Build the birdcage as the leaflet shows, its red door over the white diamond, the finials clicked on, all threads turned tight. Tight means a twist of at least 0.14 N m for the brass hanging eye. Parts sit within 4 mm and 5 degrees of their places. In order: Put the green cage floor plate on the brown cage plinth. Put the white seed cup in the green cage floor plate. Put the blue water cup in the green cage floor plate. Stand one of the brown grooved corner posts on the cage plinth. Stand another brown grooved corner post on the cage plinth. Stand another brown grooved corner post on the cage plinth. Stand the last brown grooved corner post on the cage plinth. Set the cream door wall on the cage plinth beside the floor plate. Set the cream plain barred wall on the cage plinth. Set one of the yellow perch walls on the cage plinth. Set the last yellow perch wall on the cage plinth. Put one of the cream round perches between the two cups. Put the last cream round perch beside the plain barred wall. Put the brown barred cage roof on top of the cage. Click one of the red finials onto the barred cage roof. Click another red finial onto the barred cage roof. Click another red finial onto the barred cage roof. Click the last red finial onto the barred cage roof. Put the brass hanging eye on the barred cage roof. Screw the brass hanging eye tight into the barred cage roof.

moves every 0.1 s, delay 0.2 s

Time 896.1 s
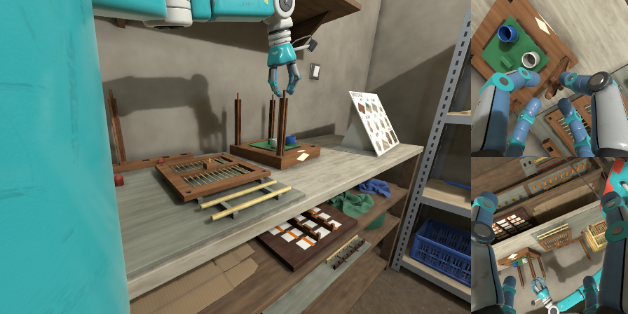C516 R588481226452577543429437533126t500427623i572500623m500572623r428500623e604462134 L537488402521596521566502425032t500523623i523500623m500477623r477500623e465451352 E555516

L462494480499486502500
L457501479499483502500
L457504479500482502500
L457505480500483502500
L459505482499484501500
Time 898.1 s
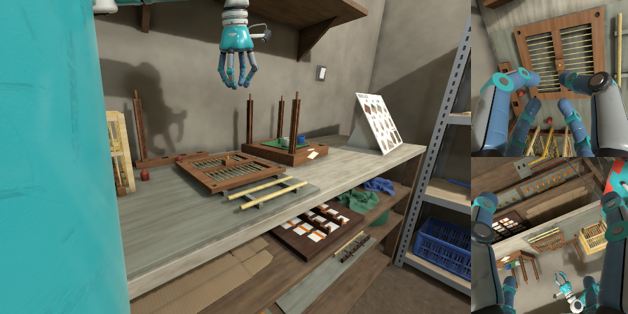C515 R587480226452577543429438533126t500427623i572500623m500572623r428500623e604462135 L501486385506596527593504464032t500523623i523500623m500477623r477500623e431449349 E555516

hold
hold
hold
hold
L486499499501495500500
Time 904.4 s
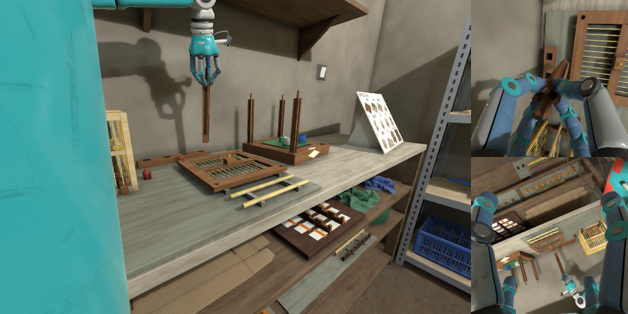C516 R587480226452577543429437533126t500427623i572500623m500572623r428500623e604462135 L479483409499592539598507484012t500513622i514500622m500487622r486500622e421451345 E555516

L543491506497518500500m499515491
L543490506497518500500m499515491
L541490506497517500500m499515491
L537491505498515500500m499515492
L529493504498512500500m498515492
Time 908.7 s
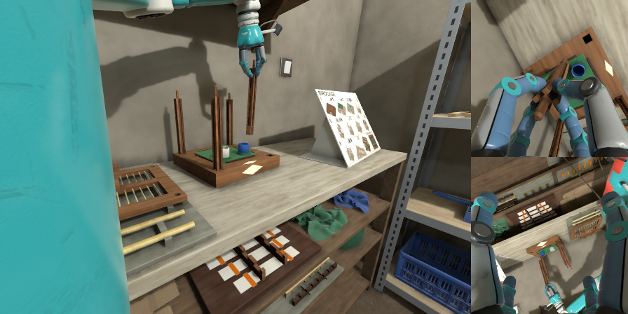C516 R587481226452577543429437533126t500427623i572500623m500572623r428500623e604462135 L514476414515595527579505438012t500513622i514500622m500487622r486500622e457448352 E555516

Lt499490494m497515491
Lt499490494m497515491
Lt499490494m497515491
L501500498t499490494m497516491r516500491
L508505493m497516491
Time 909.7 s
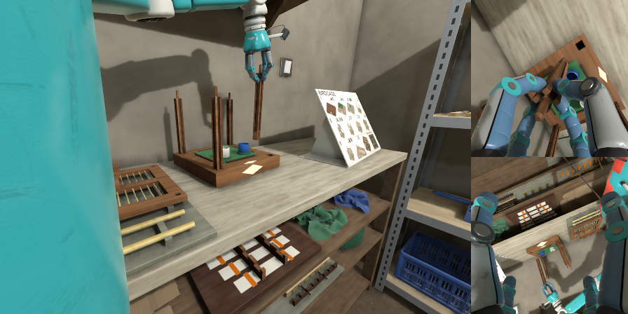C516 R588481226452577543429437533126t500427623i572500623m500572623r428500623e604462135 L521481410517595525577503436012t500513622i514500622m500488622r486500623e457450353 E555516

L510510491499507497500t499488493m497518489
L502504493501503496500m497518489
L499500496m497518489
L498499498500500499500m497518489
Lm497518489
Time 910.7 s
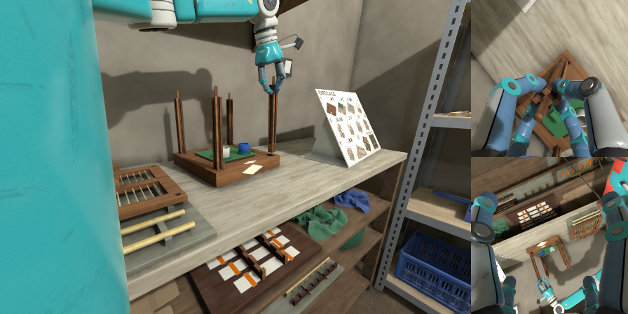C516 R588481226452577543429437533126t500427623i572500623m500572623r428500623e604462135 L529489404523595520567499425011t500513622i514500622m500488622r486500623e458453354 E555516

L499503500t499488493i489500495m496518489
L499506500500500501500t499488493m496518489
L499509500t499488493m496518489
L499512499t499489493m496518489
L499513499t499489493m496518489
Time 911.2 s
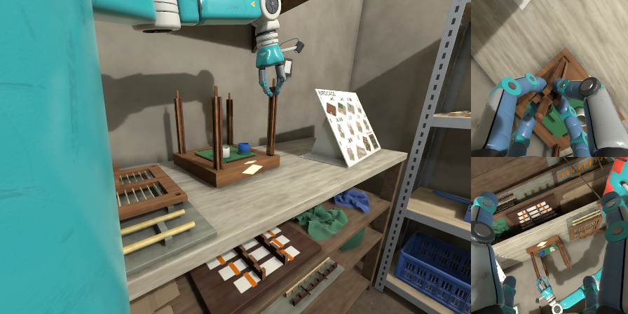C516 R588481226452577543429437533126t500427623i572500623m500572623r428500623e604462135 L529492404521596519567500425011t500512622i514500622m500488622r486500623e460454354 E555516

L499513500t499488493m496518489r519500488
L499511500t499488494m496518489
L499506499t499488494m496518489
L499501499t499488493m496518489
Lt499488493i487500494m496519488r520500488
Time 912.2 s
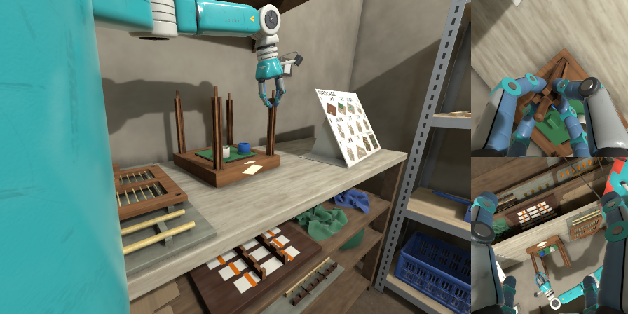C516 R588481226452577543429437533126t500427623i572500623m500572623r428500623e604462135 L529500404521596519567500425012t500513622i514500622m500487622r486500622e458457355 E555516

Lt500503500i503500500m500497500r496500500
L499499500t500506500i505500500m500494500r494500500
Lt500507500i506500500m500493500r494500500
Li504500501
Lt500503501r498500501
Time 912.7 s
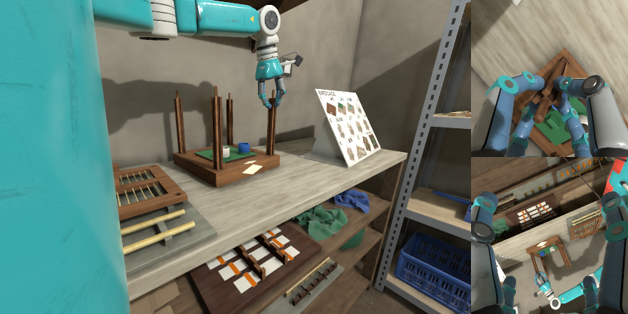C516 R588481226452577543429437533126t500427623i572500623m500572623r428500623e604462135 L529500404520596519567500425020t500517622i517500622m500484622r482500622e458457355 E555516

Li501500501r499500501
L499495500
L499485500m500500501
L500476499
L500474499
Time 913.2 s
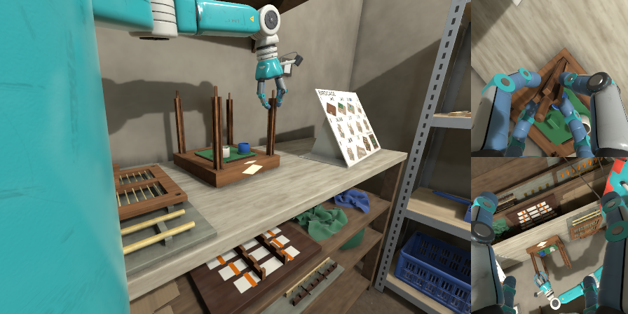C516 R588481226452577543429437533126t500427623i572500623m500572623r428500623e604462134 L529499404520596519567500425031t500522623i522500623m500478623r478500623e458456354 E555516

L497477499500499499500
L489482498501495497500
L479486497502491495500
L467490495502488492500
L458494493501487491500
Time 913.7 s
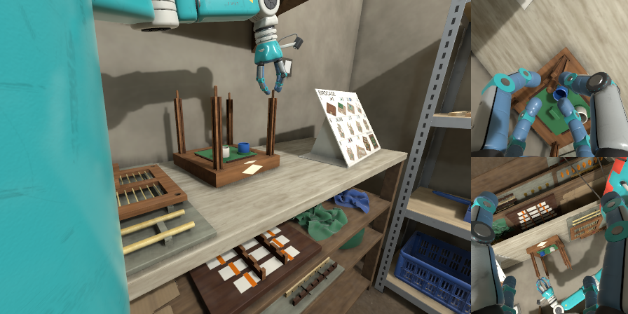C516 R588481226452577543430437533126t500427623i572500623m500572623r428500623e604462134 L526487404523595521570499429031t500522623i522500623m500478623r478500623e453452354 E555516

L454496490501486490500
L454497487501486490500
L456497485501486490500
L460497486501487490500
L467497489501490492500
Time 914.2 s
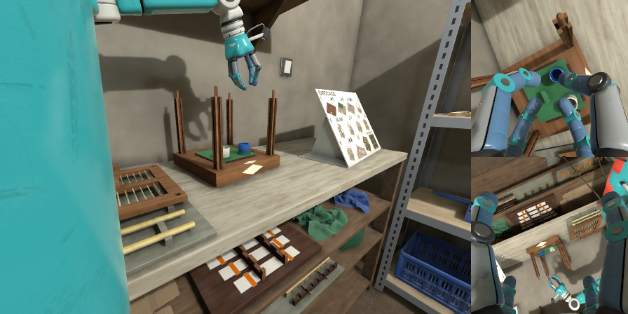C516 R588481226452577543430437533126t500427623i572500623m500572623r428500623e604462135 L504485399533589531585487449031t500522623i522500623m500478623r478500623e422451346 E555516

L476498492500493495500
L488499496
L497499499500499499500
hold
hold
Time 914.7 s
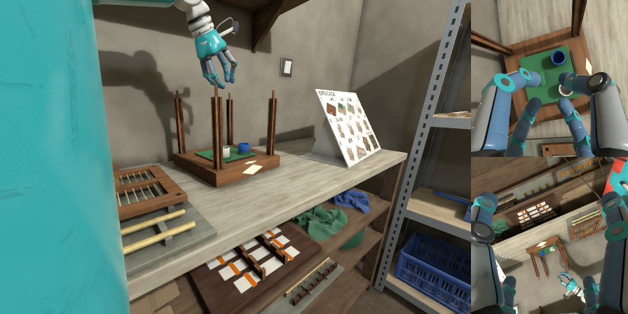C516 R587481226452577543429437533126t500427623i572500623m500572623r428500623e604462135 L491484395537585537589478461031t500522623i522500623m500478623r478500623e410450339 E555516

hold
hold
L500499501
hold
hold
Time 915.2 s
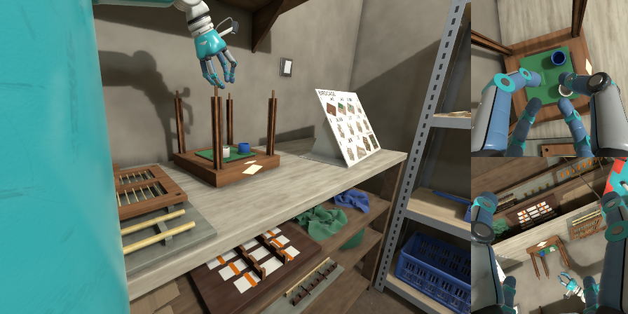C516 R587481226452577543429437533126t500427623i572500623m500572623r428500623e604462135 L491484395538585537589478461031t500522623i522500623m500478623r478500623e410450339 E555516

hold
B498500500
B493500500
B486500500
B479500499
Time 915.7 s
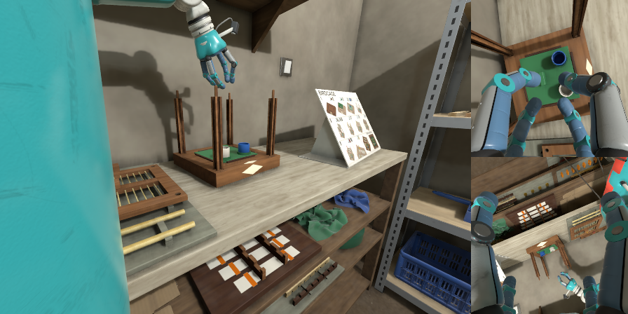C516 R588481226452577543430437533126t500427623i572500623m500572623r428500623e603462134 L491484396537585537589478461031t500522623i522500623m500478623r478500623e409450338 E555516

B472500497
B466501495
B460501494
B455501494
B449502494
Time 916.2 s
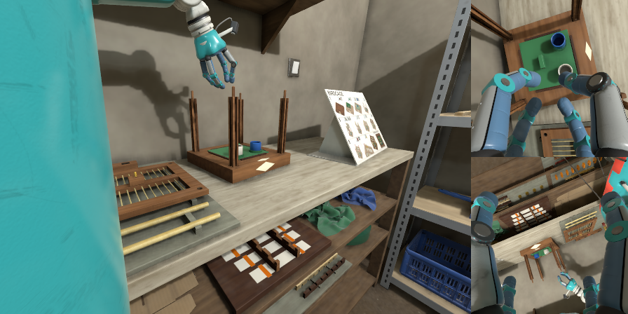C516 R587481226452577543429437533126t500427623i572500623m500572623r428500623e602462133 L491484396537585537589478461031t500522623i522500623m500478623r478500623e408450337 E555516

B444502493
B440502495
L498498499 B436502496
B433502497
B431502498
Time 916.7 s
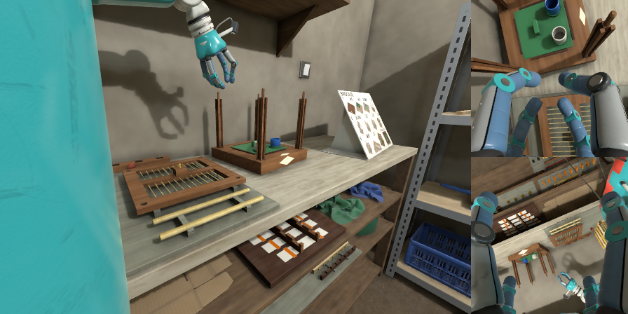C516 R587481226452577543430437533126t500427623i572500623m500572623r428500623e604462134 L491484396537585537589478461031t500522623i522500623m500478623r478500623e410450338 E555516

B430501499
B428501500
B428501500
B429501500
B429501500
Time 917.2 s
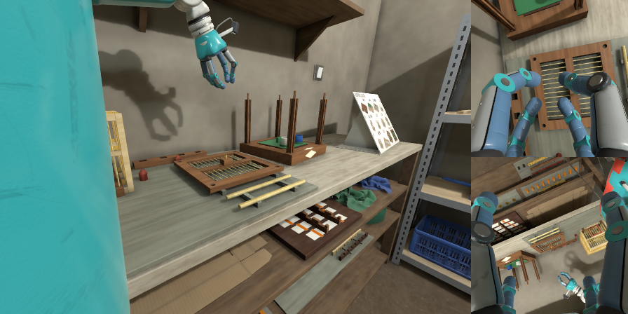C516 R587481226452577543429437533126t500427623i572500623m500572623r428500623e601462132 L492484396537585537589478461031t500522623i522500623m500478623r478500623e407450337 E555516

B431501500
B433501501
B437500501
B441500501
B444500501
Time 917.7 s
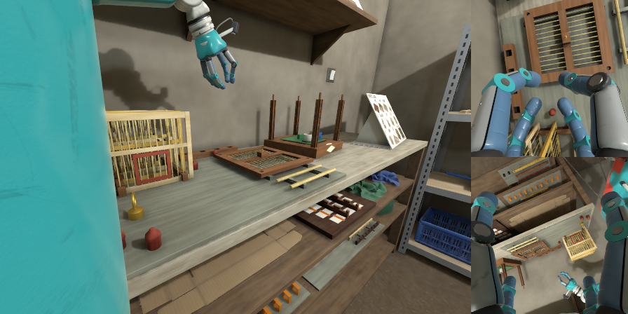C516 R587481226452577543429437533126t500427623i572500623m500572623r428500623e601462133 L492484396538585537589478461031t500522623i522500623m500478623r478500623e408450337 E555516

B449500501
B454500501
B460500500
B466500500
B472500500
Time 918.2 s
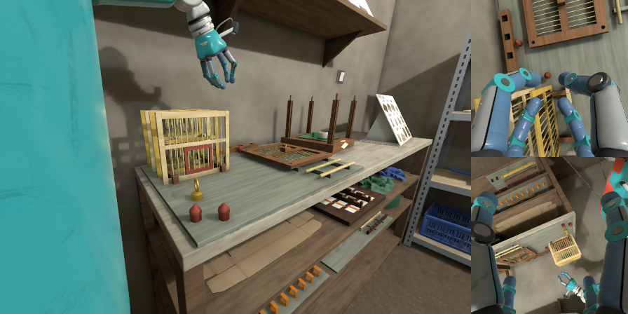C515 R587481226452577543429437533126t500427623i572500623m500572623r428500623e604462135 L492484396538585537589478461031t500522623i522500623m500478623r478500623e411450339 E555516

B479500500
B486500500
B493500500
hold
hold
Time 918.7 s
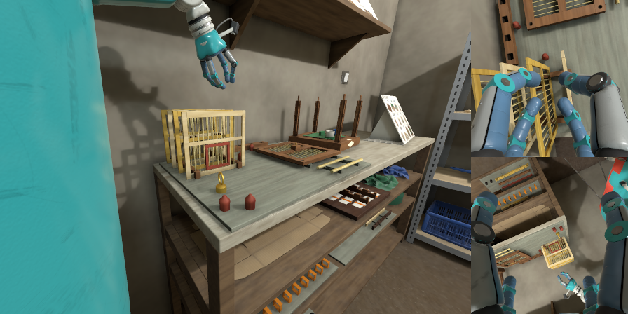C515 R587481226452577543429437533126t500427623i572500623m500572623r428500623e604462135 L492484396538585537589478461031t500522623i522500623m500478623r478500623e411450339 E555516

hold
hold
L498506493500496497500t500499499i499500499m500502499r502500499
L496514487500493494500t500494498i493500497m500508497r508500497
L491521483500490492500t500497500i498500500m500502500r502500500
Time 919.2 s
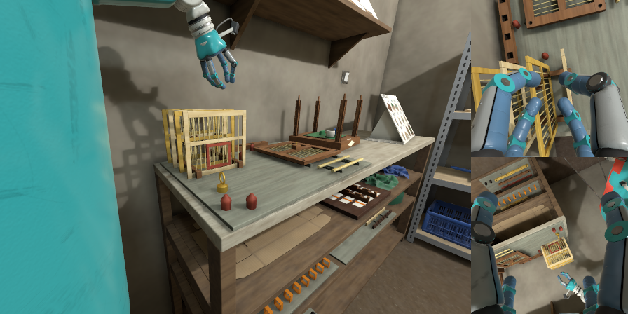C516 R588481226452577543429437533126t500427623i572500623m500572623r428500623e604462135 L492484396538585537589478461031t500522623i522500623m500478623r478500623e411450339 E555516

L487524482500489491500t500495498i493500497m500507497r507500497
L487522483500491491500t500501501i501500501m500498501r498500501
L490517487500494493500i502500501
L495509493499496497500
L499502498499499499500
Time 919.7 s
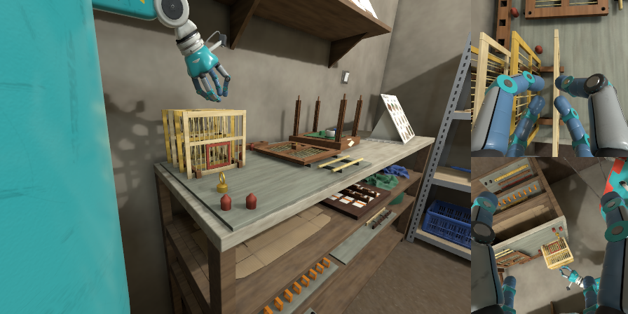C516 R588481226452577543429437533126t500427623i572500623m500572623r428500623e604462135 L487496387543579544590464477021t500518622i517500621m500483622r483500622e399449328 E555516

hold
hold
hold
hold
L500506499501500500500
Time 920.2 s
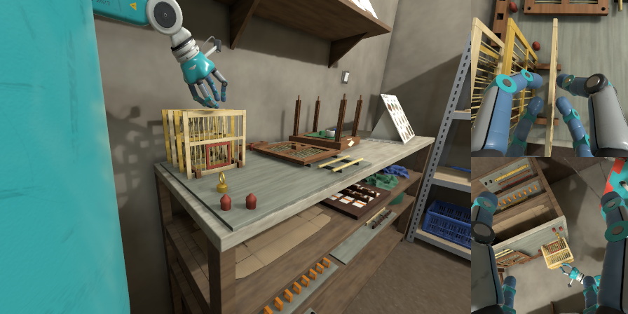C516 R587481226452577543429437533126t500427623i572500623m500572623r428500623e604462135 L486498386544578544590462479025t500519623i520500623m500481623r481500623e399449328 E555516

L499514499
L499517499
L500515499501500501500
L500509499
L500502499500500500500
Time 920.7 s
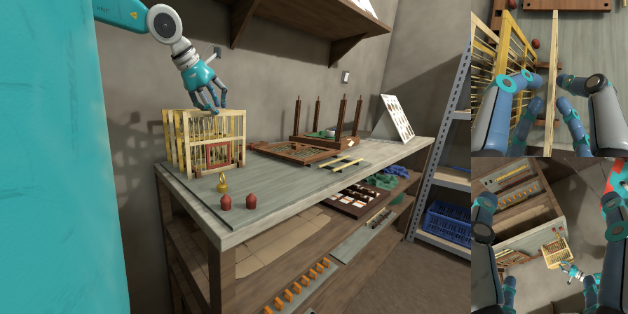C516 R587481226452577543429437533126t500427623i572500623m500572623r428500623e604462135 L486503386544578545590462478025t500519623i520500623m500481623r481500623e399449328 E555516

L499499500
hold
Lt500496500i497500500m500503500r503500500
Lt500495500i496500500m500504500r504500500
Lt500495500m500504500
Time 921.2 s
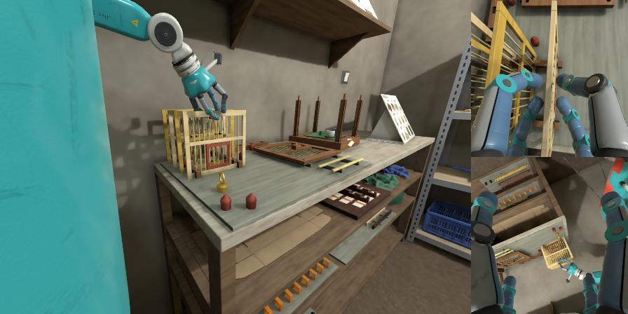C516 R588481226452577543429437533126t500427623i572500623m500572623r428500623e604462135 L486506386543578545590463478025t500519623i520500623m500481623r481500623e400449329 E555516

Lt500495500i496500500m500505500r504500500
Lt500495500i496500500m500505500r504500500
Lt500495500i496500500m500505500r504500500
Lt500495500i496500500m500505500r505500500
Lt500500499i495500500m500500499r505500500
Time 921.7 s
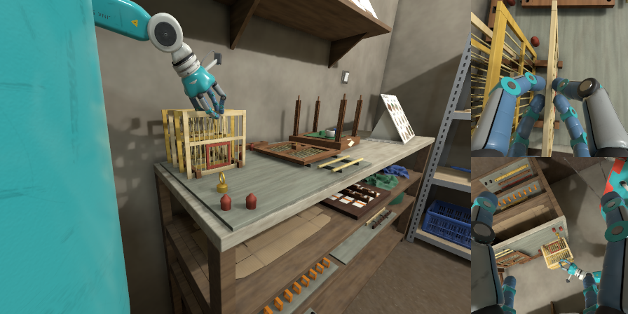C516 R588481226452577543429437533126t500427623i572500623m500572623r428500623e604462135 L486505386543578545590463478012t500512623i514500623m500486623r486500623e400449329 E555516

Lt500501499i501500500m500500499r505500500
Lt500495498i495500498m500507497r504500498
Lt500488495i487500493m500515493r511500493
Lt500483492i478500487m500523487r519500487
L500497499t500483490i477500485m500524485r521500485
L500490499r520500486
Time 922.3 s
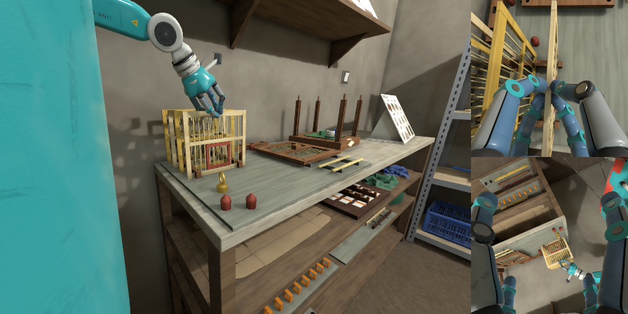C516 R587481226452577543429437533126t500427623i572500623m500572623r428500623e604462135 L486506386543578545590463478006t500509623i511500623m500489623r491500622e400449329 E555516

L499481500r519500487
L499478500i479500486
L501478500
L511479501
L521478502
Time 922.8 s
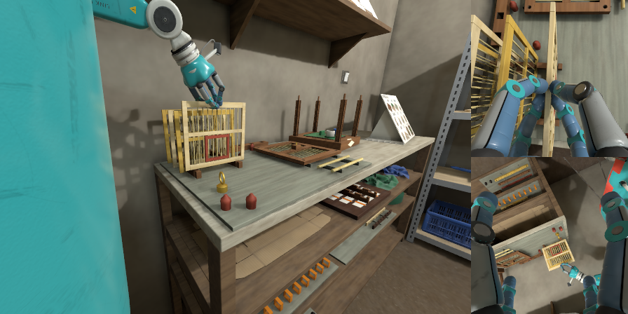C516 R587481226452577543429437533126t500427623i572500623m500572623r428500623e604462135 L486497386543578545590463478005t500508623i511500623m500489623r491500622e399449328 E555516

L531475503
L536471504
L539467503
L539466502m500523485r518500488
L539466501501499500500
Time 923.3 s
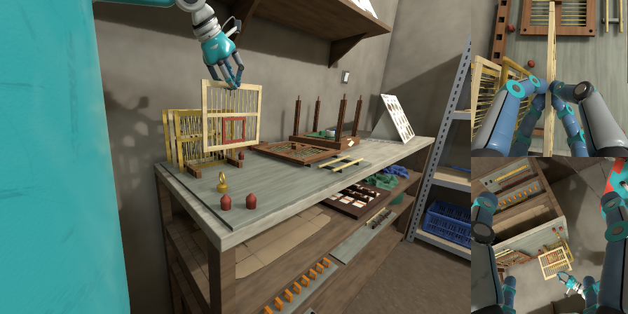C516 R587481226452577543429437533126t500427623i572500623m500572623r428500623e604462135 L503483387543578545590462478005t500508623i511500623m500489623r491500622e412450340 E555516

L539466500501498500500e542497520
L539466499501498500500
L539465499501498500500
L539470501500497500500
L538475502
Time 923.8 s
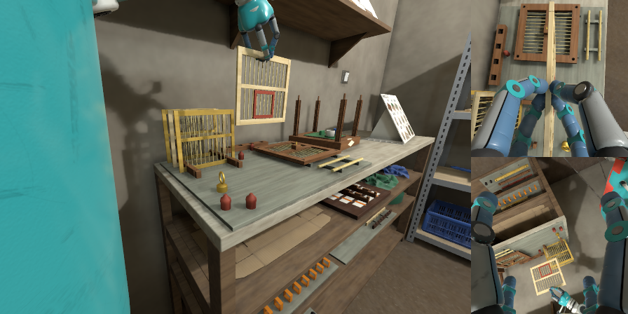C516 R588481226452577543429437533126t500427623i572500623m500572623r428500623e604462135 L525465388542578547591463481005t500508623i511500623m500489623r491500622e436448350 E555516

L532481503501498500500t500483489r518500489
L523486503
L512493502
hold
L499498500500500499500
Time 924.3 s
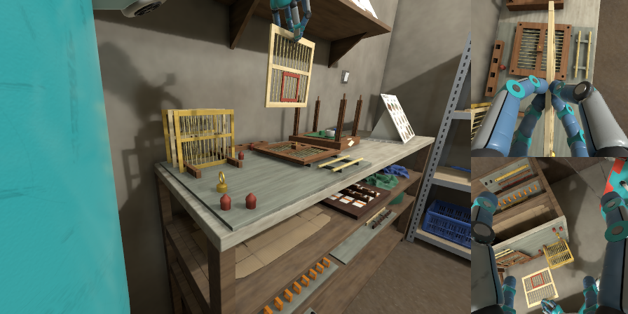C516 R588481226452577543429437533126t500427623i572500623m500572623r428500623e604462135 L540457389540578548592463484005t500508623i511500623m500489623r491500622e454446351 E555516

hold
hold
B504500500
Li479499487r517499490 B511500500
B519500501
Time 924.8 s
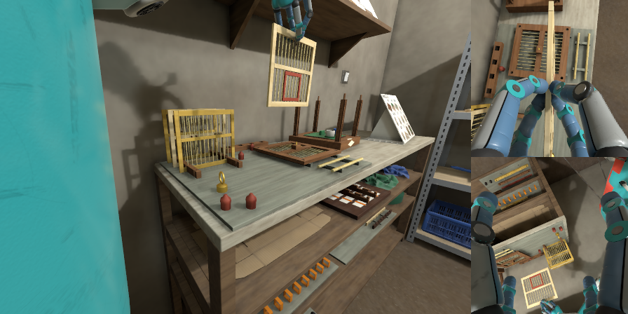C515 R587480226452577543429437533126t500427623i572500623m500572623r428500623e604462135 L540456389541578548591462484005t500508623i511500623m500489623r491500622e454446352 E555516

B528500501
Lm499524484r517499489 B536500502
B543500503
B549500503
B555500504
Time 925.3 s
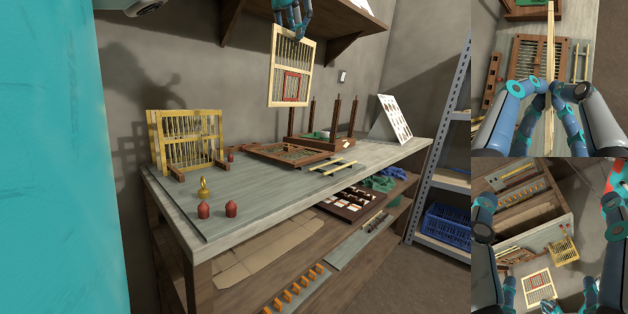C516 R587481226452577543429437533126t500427623i572500623m500572623r428500623e602462133 L540457389541578548591462484005t500508623i511500623m500490623r491500622e452446350 E555516

B561501504
B564501503
Lt500483488i480499487m499524484r516499490 B567501501
B569501500
B571501501
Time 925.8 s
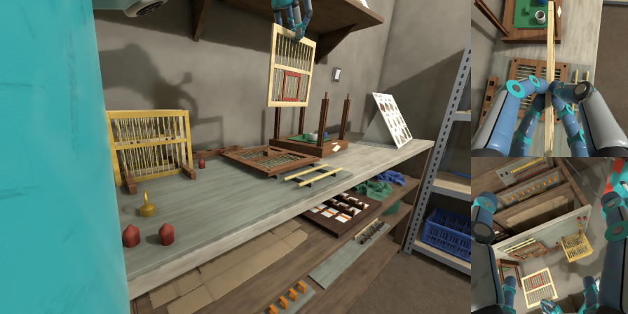C516 R587481226452577543429437533126t500427623i572500623m500572623r428500623e604462134 L540457389541578548591462484005t500508623i511500623m500490623r491500622e454446351 E555516

Li480499487m499524484r516499490 B570501500
Li480499487m499524484r516499490 B568501500
Li480499487m499524484r516499490 B566501500
Li480499487m499524484r516499491 B563501499
Li480499487m499524484r516499491 B559501499
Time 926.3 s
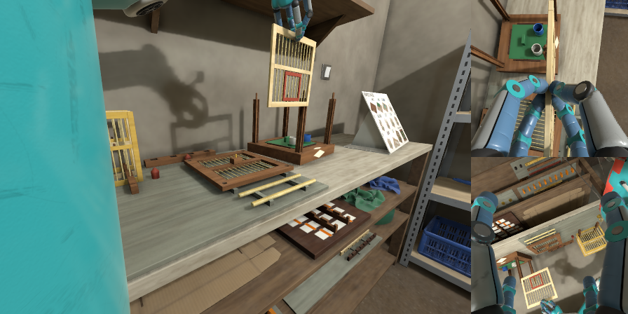C516 R587481226452577543429437533126t500427623i572500623m500572623r428500623e604462134 L540457389540578548591463484005t500508623i511500623m500490623r491500622e454446351 E555516

Li480499487m499524484r516499491 B553501499
Li480499487m498524484r516499490 B547501499
Li480499487m498524483r516499490 B541501498
Li480499487m498524483r516499490 B533501497
Li480499487m498524483r516499490 B525501496
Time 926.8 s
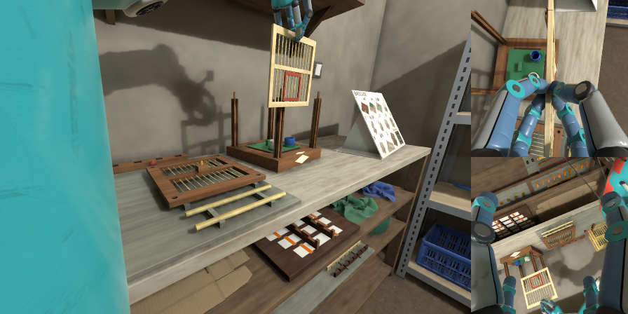C516 R587481226452577543430437533126t500427623i572500623m500572623r428500623e603462134 L540457389540578548591463484005t500508623i511500623m500490623r491500622e454446351 E555516

Li480499487m498524483r516499490 B516501494
Li480499487m498524483r516499490 B508501494
Li480499487m498524483r516499490
Lt499482488i480499487m498524483r516499490
Lt499482488i480499487m498524484r516499491
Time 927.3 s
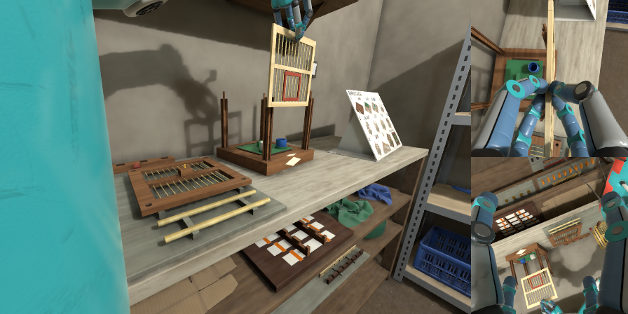C516 R587481226452577543430437533126t500427623i572500623m500572623r428500623e603462134 L540457389540578548591463484005t500508623i511500623m500490623r491500622e454446351 E555516

Lt499482488i480499487m498524484r515499491
Lt499482488i480499487m498524483r515499491
Lt499482488i480499487m498524483r516499490
Lt499482488i480499487m498524483r516499491
Lt499482488i480499487m498524483r515499491
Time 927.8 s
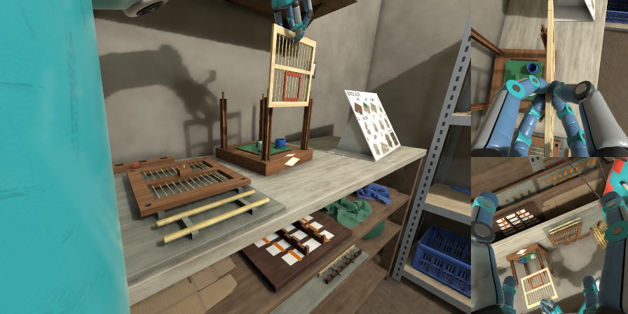C516 R588481226452577543430437533126t500427623i572500623m500572623r428500623e604462135 L540457389541578548591463484005t500508623i511500623m500490623r491500622e454446351 E555516

Lt499482488i480499487m498524483r515499491
Lt499482488i480499487m498524483r515498491
L505494501t499482488i480499487m498524483r515498491
L512489504500501499500t499482488i480499487m498524483r515498491
L516485511499501499500t499482488i480498487m498524483r515498491
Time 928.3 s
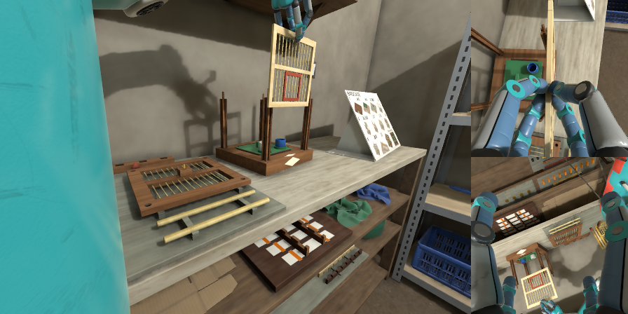C516 R587481226452577543429437533126t500427623i572500623m500572623r428500623e604462135 L541456390541578548591462484005t500508623i511500623m500490623r491500622e455445351 E555516

L515484519499501499500t499482488i480498487m498524483r515498491
L511485521500502498500t499482488i480498487m498524483r515498491
L505488518500503498500t499482488i480498487m498524483r515498491
L501492511t499482488i480498487m498524483r515498491
Lt499482488i480498488m498524483r515498491
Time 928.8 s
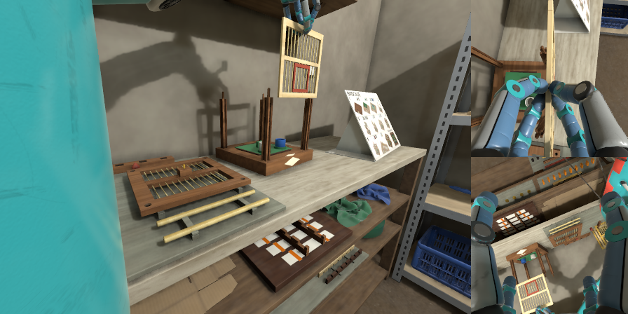C516 R588481226452577543429437533126t500427623i572500623m500572623r428500623e604462135 L548449399544578545590460481005t500508623i511500623m500490623r491500622e467443349 E555516

L499498500500500499500i480498487m498524483r515498491
Li480498487m497524483r515498491
Lt499482488i480498488m497524483r515498492
L499503494t499482488i480498488m497524483r515498492
L499511486t499482488i480498488m497524483r515498492
